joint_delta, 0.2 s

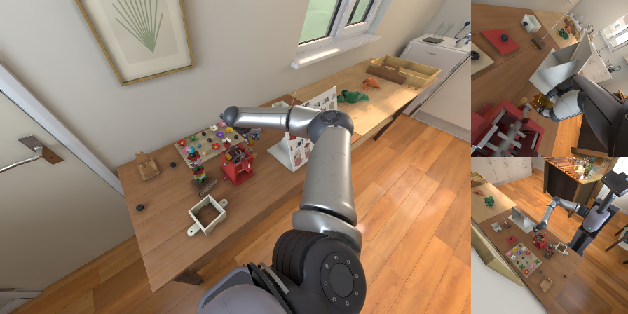R joints 114 59 50 89 -110 -90 123, 501 -401 177, 1 -1 -100, -6 -100 1, 7, tips 13 25 104, 13 51 105, 6 38 53, -9 36 46. Torso joints 817. Base. Head -35 50. Camera 114 -47 686, 53 -37 -77, -57 -82 0

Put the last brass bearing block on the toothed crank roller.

R498484507530507492516493t501515495i502486495m500500500r500500500 B500500500
